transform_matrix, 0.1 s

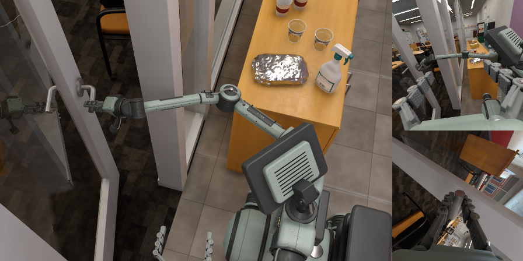R 895 -213 1005, 87 -11 -47, 49 21 85, 20. L 385 205 1218, 13 -99 -7, -99 -14 5, 116. Camera 265 523 2387, 14 -47 -87, -96 -28 0
right matrix: -0.005 0.486 0.874 0.895 0.973 0.205 -0.108 -0.213 -0.232 0.850 -0.474 1.005; gripper: 0.020
left matrix: 0.056 -0.989 0.134 0.385 -0.062 -0.137 -0.989 0.205 0.996 0.047 -0.069 1.218; gripper: 0.116

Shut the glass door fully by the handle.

right matrix: 0.042 0.498 0.866 0.859 0.973 0.178 -0.149 -0.220 -0.229 0.848 -0.477 1.004; gripper: 0.000
left matrix: 0.053 -0.990 0.134 0.383 -0.063 -0.137 -0.988 0.205 0.997 0.044 -0.070 1.220
